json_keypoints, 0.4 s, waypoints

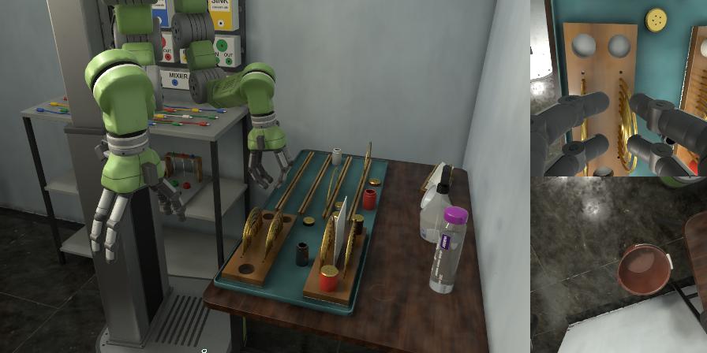R 202 -536 275, 0 1 -100, 48 88 0, 126, tips 18 -74 147, 18 74 147, -18 74 147, -18 -74 147. L 365 -117 167, 15 -5 -99, 97 -17 16, 14, tips 18 15 146, 18 -15 146, -18 -15 146, -18 15 147. Base. Camera 511 -1138 698, -14 88 -45, 99 16 -1
{"right": {"points": [202.2, -536.3, 394.7, 166.8, -599.7, 274.5, 237.1, -471.6, 275.0], "thumb": [18.4, -73.8, 146.7], "index": [18.4, 73.7, 146.7], "middle": [-18.4, 73.7, 146.7], "ring": [-18.4, -73.7, 146.7]}, "left": {"points": [347.0, -111.4, 285.1, 381.5, -120.2, 169.3, 348.6, -114.4, 164.0], "thumb": [18.4, 15.0, 146.3], "index": [18.4, -14.9, 146.5], "middle": [-18.4, -15.1, 146.3], "ring": [-18.4, 14.7, 146.7]}, "base": [0.0, 0.0, 0.000]}

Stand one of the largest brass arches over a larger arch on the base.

{"right": {"points": [202.4, -536.3, 394.8, 166.9, -599.8, 274.5, 237.2, -471.7, 275.0], "index": [18.4, 73.6, 146.7], "middle": [-18.4, 73.6, 146.7]}, "left": {"points": [435.5, 26.4, 296.6, 470.4, 19.0, 180.7, 437.0, 25.0, 175.4], "thumb": [18.4, 15.7, 146.5], "index": [18.4, -15.4, 146.8], "middle": [-18.4, -15.3, 146.2], "ring": [-18.4, 14.9, 146.6]}, "base": [0.0, 0.1, 0.000]}
